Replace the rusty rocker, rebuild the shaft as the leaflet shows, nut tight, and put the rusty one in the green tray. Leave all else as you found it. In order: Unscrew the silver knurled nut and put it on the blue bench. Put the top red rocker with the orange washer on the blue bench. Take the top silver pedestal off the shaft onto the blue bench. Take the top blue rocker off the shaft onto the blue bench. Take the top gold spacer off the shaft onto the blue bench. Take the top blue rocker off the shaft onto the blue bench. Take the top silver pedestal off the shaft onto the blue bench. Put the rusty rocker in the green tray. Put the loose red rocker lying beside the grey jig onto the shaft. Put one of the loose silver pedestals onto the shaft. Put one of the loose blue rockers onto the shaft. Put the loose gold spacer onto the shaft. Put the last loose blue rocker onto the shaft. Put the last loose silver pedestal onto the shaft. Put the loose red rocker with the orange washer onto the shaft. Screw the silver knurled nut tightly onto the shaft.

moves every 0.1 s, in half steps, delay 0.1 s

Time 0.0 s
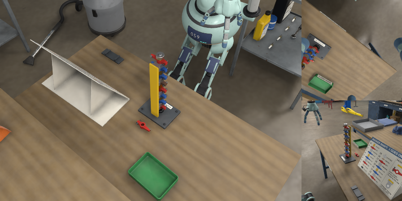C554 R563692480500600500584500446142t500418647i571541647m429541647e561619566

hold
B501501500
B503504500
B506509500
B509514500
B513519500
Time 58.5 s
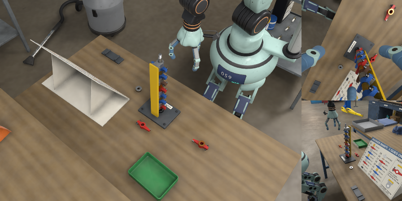C554 R529707461500600499436499423097t500444647i550529647m451528647e597616507

R414484482
R417498470
R428504470
R443506476
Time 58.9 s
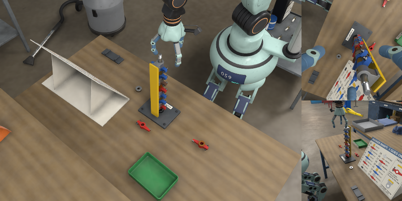C554 R512701458501600500436500423097t500444647i550529647m451528647e585618499

R465504486
hold
hold
hold
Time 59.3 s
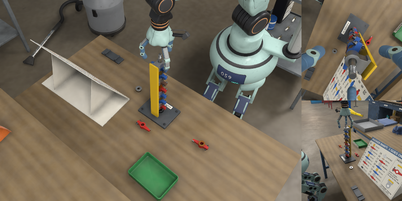C554 R504702455500600500436500423097t500444647i550529647m451528647e578621495

R500510500t500506500i496498500m504497500
R500518500t500512500i491495500m510494500
R500520500
R500518500t500511500i491494500m510494500
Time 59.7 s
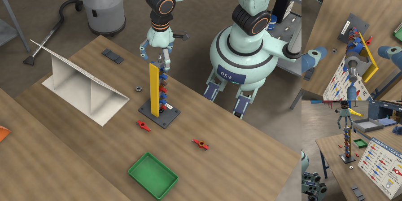C554 R504704455500600500436500423089t500449647i546527647m454526647e577621495

R500516500t500511500i490494500m510494500
R502514501t500512500i490494500m511494500
R502508501t500505500i489494500m506497500
Rt500505499i495497499m505497499
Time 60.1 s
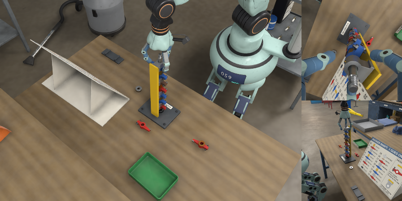C554 R504708455500600500436500423061t500463647i535520647m466519647e577621495

hold
Rt500506499i495497498m507496498
Rt500504500i496498500m504498500
Rt500504500m503498500
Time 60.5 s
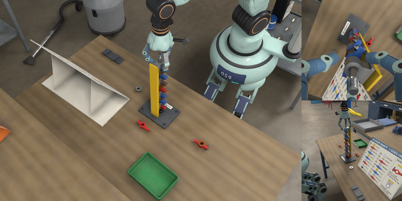C554 R504708455500600500436500423049t500468646i529517646m472516646e577621495

Rt500503501i497498501m503499501
Rt500504500i496498500m503498500
Rt500504500i496498500m504498500
Rt500505500i496497500m504498500
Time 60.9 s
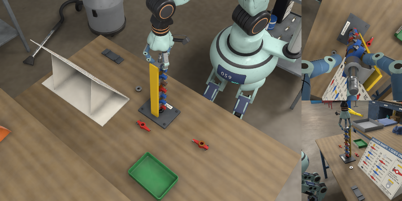C554 R504708455500600500436500423039t500473647i524514647m476514646e577621495

Rt500504500i496498500m504498500
Rt500504500i496498500m504498500
Rt500505500i496498500m504498500
Ri499500500m499500500
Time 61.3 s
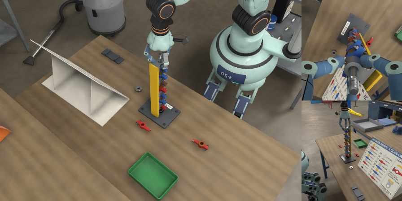C554 R504708455500600500436500423029t500478646i520512647m480512647e577621495

Rt500501500i497499499m502498499
Rt500504497i492495496m508495496
Rt500508496i487492494m514492494
Rt500510495i486492493m515492493
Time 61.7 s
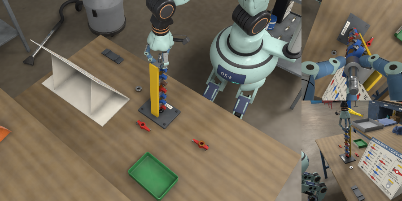C554 R504708455500600500436500423026t500480646i519511646m481511646e577621495

hold
Rm513494494
R500496500
R498488499m514494494
R498472499
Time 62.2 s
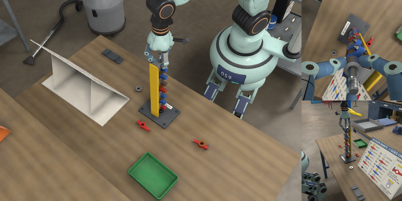C554 R504708455500600500436500423024t500482645i519510646m482510646e577621495

R500458500
R500452500
R501448498
R499450497
